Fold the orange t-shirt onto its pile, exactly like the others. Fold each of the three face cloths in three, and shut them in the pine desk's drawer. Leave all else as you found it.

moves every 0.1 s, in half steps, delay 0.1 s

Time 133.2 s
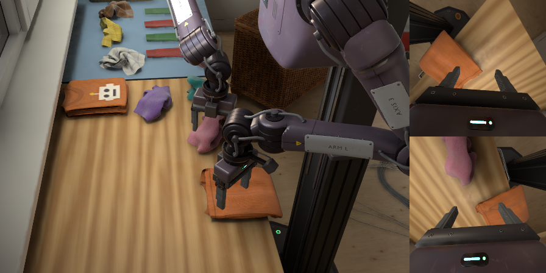C541 R513708497500600501596500472096e483615559 L525711439500600500436500423078e609641408

R482486522500518500500e502478528 L498492486500472503500
R484488521500518500500 L498492486501472504500
R485488519500518500500 L496492484501472504500
R485486519500518500500 L495490486501474504500
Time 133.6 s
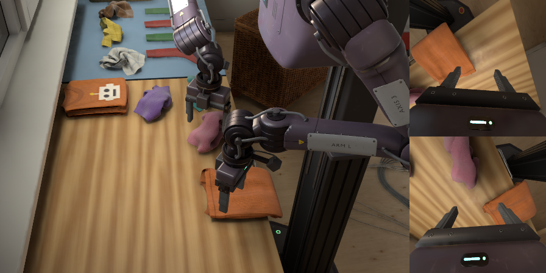C541 R508705501500600500591500459096e483611566 L524709435498600500454499411078e611640410

R484486521500520500500 L495492486501474504497
R481488521500520500500 L495494486501472504500
R481488521500518500500 L496494487501472504496
R481488521500518500500 L496492487501472504500
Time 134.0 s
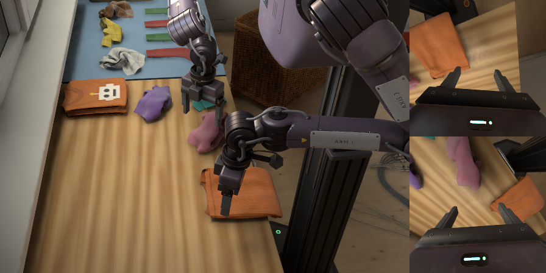C541 R504702506501600500584500446096e486608572 L522707432494600501474499403075e613639415

R481488521501520501500 L496492487501472504500
R481488521501520501500 L496494484500472506500
R481488521500518500500 L498496486501474504500
R481488521500518500500 L498496489501474504500
